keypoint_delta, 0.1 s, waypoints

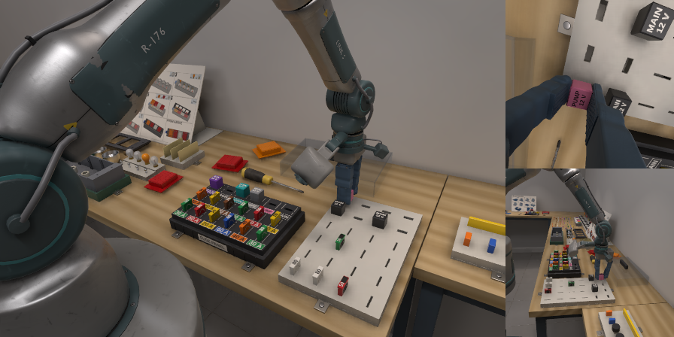R 176 484 681, -1 100 -2, -57 -2 -82, 25. Base. Camera 504, -5 49 87, 100 9 0

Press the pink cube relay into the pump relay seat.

R498487500486500479514501519 B501501500
